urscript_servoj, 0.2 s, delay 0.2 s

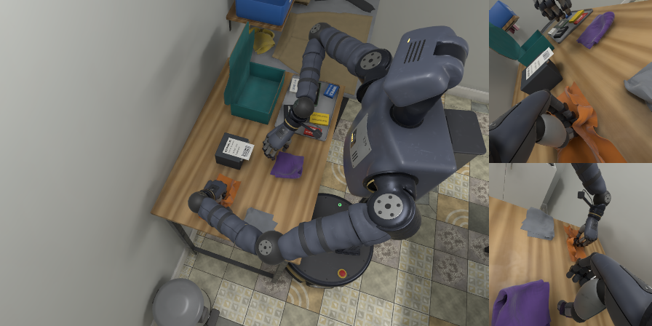R joints 51 60 -92 140 22 -57 51, 332 -118 128, 0 0 -100, 75 67 0, 42, tips 15 18 124, 21 75 126, 4 75 125, -12 76 122, -27 78 109. L joints 56 16 -76 49 102 -66 -89, 547 50 16, 0 0 -100, 31 95 0, 0, tips 16 -37 125, 22 -52 125, 4 -52 126, -12 -47 122, -28 -49 109. Torso joints 809. Base. Camera 386 500 1217, 6 -46 -89, -99 -11 -1
servoj([0.8973, 1.0428, -1.6073, 2.4410, 0.3808, -0.9942, 0.8985]) # right
rq_move(143) # right
set_thumb([0.015, 0.018, 0.124]) # right
set_index([0.021, 0.075, 0.126]) # right
set_middle([0.004, 0.075, 0.125]) # right
set_ring([-0.012, 0.076, 0.122]) # right
set_little([-0.027, 0.078, 0.109]) # right
servoj([0.9824, 0.2714, -1.3292, 0.8593, 1.7769, -1.1525, -1.5509]) # left
rq_move(255) # left
set_thumb([0.016, -0.037, 0.125]) # left
set_index([0.022, -0.052, 0.125]) # left
set_middle([0.004, -0.052, 0.126]) # left
set_ring([-0.012, -0.047, 0.122]) # left
set_little([-0.028, -0.049, 0.109]) # left
set_torso([0.809])
set_base([0.000, 0.000, 0.0000])

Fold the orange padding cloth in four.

servoj([0.8969, 1.0431, -1.6074, 2.4425, 0.3796, -0.9953, 0.8993]) # right
rq_move(141) # right
set_index([0.021, 0.075, 0.125]) # right
set_ring([-0.012, 0.076, 0.121]) # right
servoj([0.9976, 0.3097, -1.3258, 0.9406, 1.7657, -1.1666, -1.4940]) # left
set_thumb([0.017, -0.062, 0.114]) # left
set_index([0.020, -0.039, 0.120]) # left
set_middle([0.005, -0.043, 0.122]) # left
set_base([0.000, 0.000, 0.0004])
